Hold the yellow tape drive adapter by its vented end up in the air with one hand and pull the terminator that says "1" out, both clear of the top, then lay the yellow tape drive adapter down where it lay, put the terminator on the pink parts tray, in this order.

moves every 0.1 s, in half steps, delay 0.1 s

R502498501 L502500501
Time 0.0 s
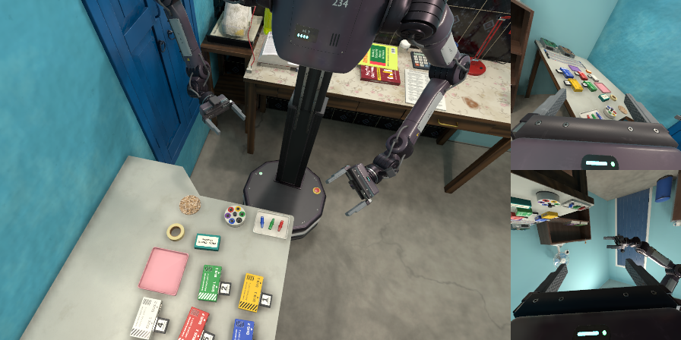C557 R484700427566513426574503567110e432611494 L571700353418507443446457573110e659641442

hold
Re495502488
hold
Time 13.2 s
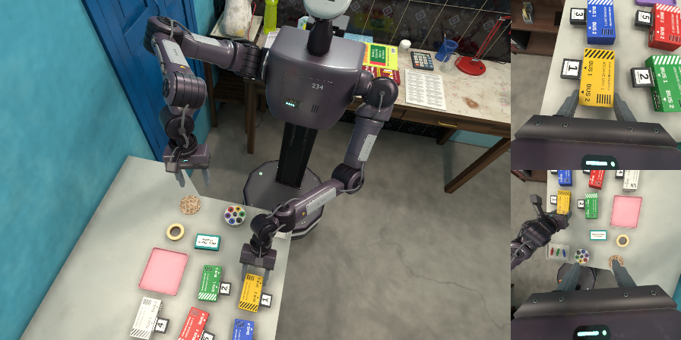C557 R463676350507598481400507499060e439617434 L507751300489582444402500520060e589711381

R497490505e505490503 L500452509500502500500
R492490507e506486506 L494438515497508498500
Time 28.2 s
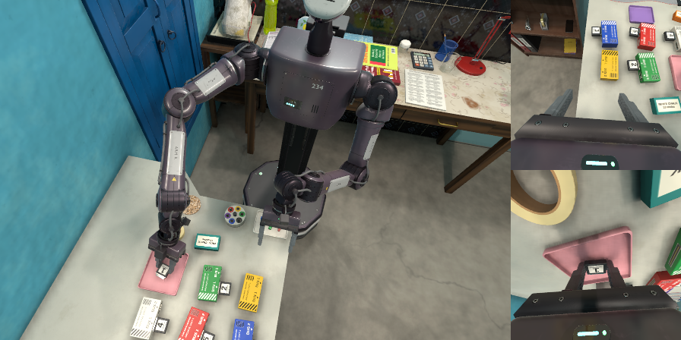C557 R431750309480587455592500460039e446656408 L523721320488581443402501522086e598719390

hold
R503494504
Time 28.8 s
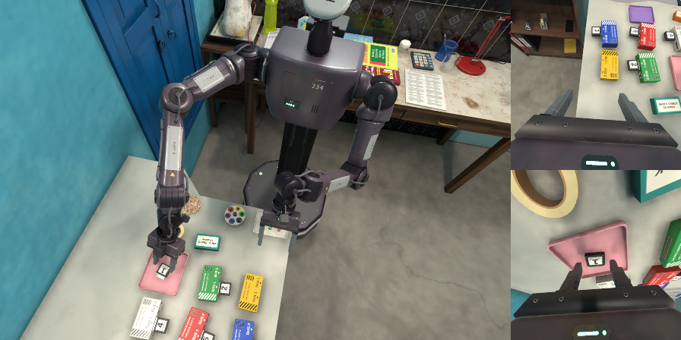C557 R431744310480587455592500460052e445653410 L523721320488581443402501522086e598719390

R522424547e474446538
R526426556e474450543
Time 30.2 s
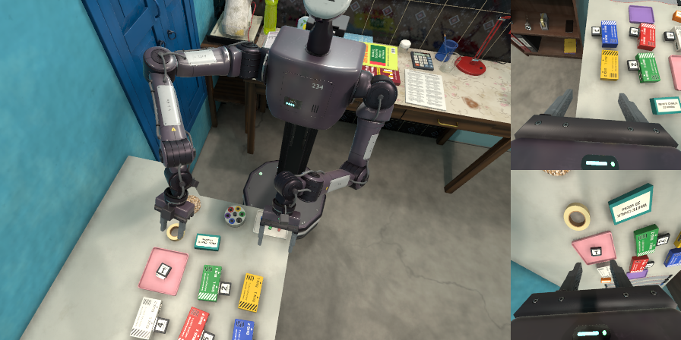C557 R440720329480587455592500460052e433637429 L523721320488581443402501522086e598719390

hold
hold
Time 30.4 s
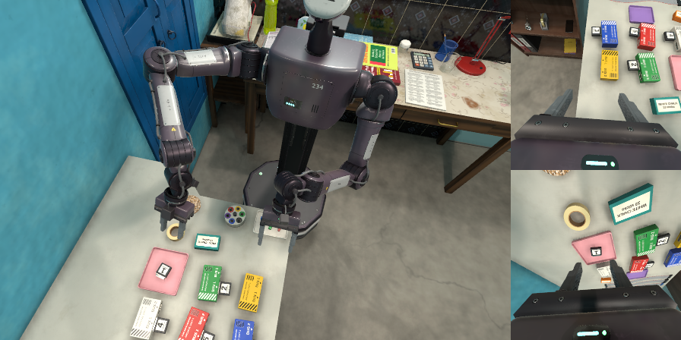C557 R440720329480587455592500460052e433637429 L523721320488581443402501522086e598719390

hold
hold
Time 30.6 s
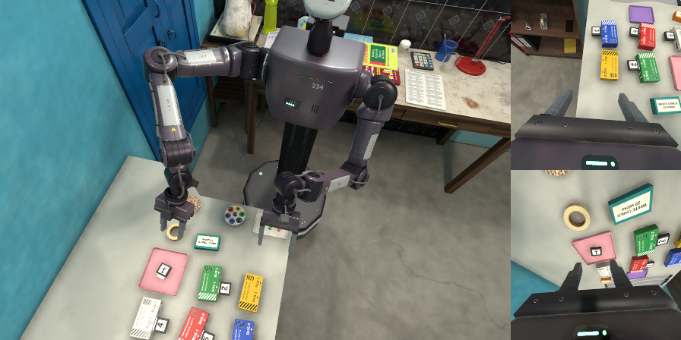C557 R440720329480587455592500460052e433637429 L523721320488581443402501522086e598719390

done
